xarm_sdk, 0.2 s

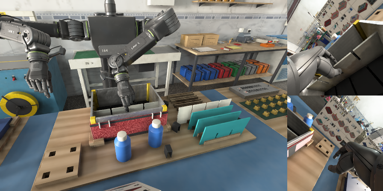R 493 -297 206, 0 0 -100, 100 -1 0, 14, tips 13 21 105, 13 57 105, 5 36 62, -8 34 56, -18 33 50. L 536 -18 111, 13 6 -99, -99 -5 -14, 10, tips 13 -24 104, 13 -54 105, 6 -38 56, -9 -35 49, -18 -33 45. Base. Camera 1034 -86 482, -82 25 -52, 28 96 1
right.set_servo_cartesian([492.5, -297.5, 205.9, -179.7, 0.1, 89.5])
right.set_gripper_position(143)
right.move_thumb(12.8, 20.7, 104.6)
right.move_index(12.8, 57.3, 105.3)
right.move_middle(5.1, 36.5, 62.1)
right.move_ring(-8.2, 34.0, 55.5)
right.move_little(-17.9, 32.8, 50.3)
left.set_servo_cartesian([535.8, -17.9, 110.9, -172.1, 3.2, -86.5])
left.set_gripper_position(107)
left.move_thumb(12.9, -23.5, 104.1)
left.move_index(12.8, -54.4, 105.0)
left.move_middle(5.8, -38.2, 55.7)
left.move_ring(-8.8, -35.4, 48.6)
left.move_little(-18.0, -33.3, 44.8)
base.move(0.0, 0.0, 0.0)

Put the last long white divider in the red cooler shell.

right.set_servo_cartesian([492.6, -297.6, 205.8, -179.7, 0.1, 89.5])
right.set_gripper_position(144)
right.move_thumb(13.1, 20.6, 104.6)
right.move_index(12.6, 57.6, 105.4)
right.move_middle(5.0, 36.4, 62.2)
right.move_little(-17.7, 32.8, 50.4)
left.set_servo_cartesian([536.7, -18.0, 121.2, -172.1, 3.2, -86.5])
left.set_gripper_position(117)
left.move_thumb(12.9, -23.0, 104.1)
left.move_index(12.4, -56.5, 105.0)
left.move_middle(4.8, -37.2, 60.7)
left.move_ring(-7.8, -32.4, 52.7)
left.move_little(-17.2, -32.4, 48.3)
base.move(-0.1, -0.1, 0.0)
